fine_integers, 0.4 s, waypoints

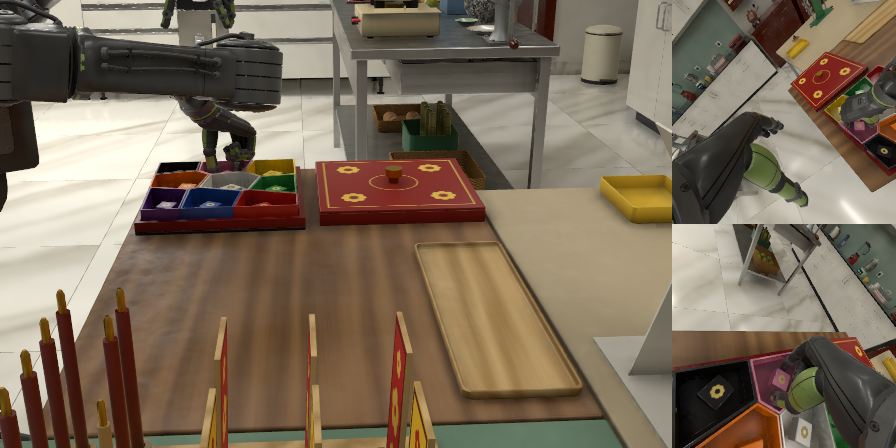R 469 106 29, 0 0 -100, 95 31 0, 20, tips 15 22 125, 15 71 126, 7 43 72, -10 41 64, -21 39 58. L 500 275 275, 1 0 -100, -82 57 0, 96, tips 15 12 123, 21 -106 124, 4 -106 125, -13 -107 122, -28 -104 102. Base. Camera -118 -1213 495, 49 79 -37, 85 -53 -1
46940,10596,2906,-18366,-25439,-49,1965,1451,2243,12467,1505,7123,12587,652,4292,7236,-1029,4131,6363,-2132,3898,5819,49966,27544,27484,-14620,27748,-20,9600,1510,1199,12309,2108,-10566,12423,400,-10619,12530,-1252,-10690,12154,-2812,-10440,10220,0,0,0

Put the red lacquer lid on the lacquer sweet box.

46940,10596,4106,-18369,-25439,-49,1943,1448,2257,12468,1496,7026,12574,652,4389,7443,-1028,4035,6557,-2092,3925,5891,49961,27495,27476,-14606,27724,-40,9600,1510,1197,12310,2107,-10565,12424,400,-10619,12530,-1252,-10689,12154,-2812,-10440,10220,-20,64,5
